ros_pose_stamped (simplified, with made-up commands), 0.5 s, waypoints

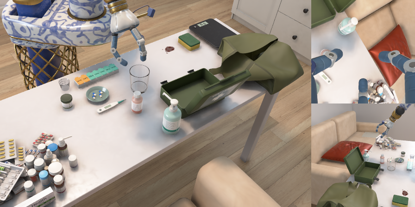R 332 -366 285, 43 -41 -80, -31 -90 29, 68, tips 0 -48 147, 34 19 147, -34 19 147. Camera 473 -1202 926, -6 71 -70, 99 14 6
pose: {position: {x: 0.3321, y: -0.3661, z: 0.2847}, orientation: {x: 0.943, y: -0.117, z: 0.252, w: 0.185}}
gripper: {position: 0.0679}
thumb: {thumb_x: 0.0000, thumb_y: -0.0480, thumb_z: 0.1468}
index: {index_x: 0.0337, index_y: 0.0195, index_z: 0.1469}
middle: {middle_x: -0.0337, middle_y: 0.0195, middle_z: 0.1469}

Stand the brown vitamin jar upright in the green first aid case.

pose: {position: {x: 0.3127, y: -0.3888, z: 0.2740}, orientation: {x: 0.928, y: -0.153, z: 0.251, w: 0.230}}
gripper: {position: 0.0542}
thumb: {thumb_x: 0.0000, thumb_y: -0.0376, thumb_z: 0.1456}
index: {index_x: 0.0283, index_y: 0.0164, index_z: 0.1454}
middle: {middle_x: -0.0282, middle_y: 0.0164, middle_z: 0.1454}
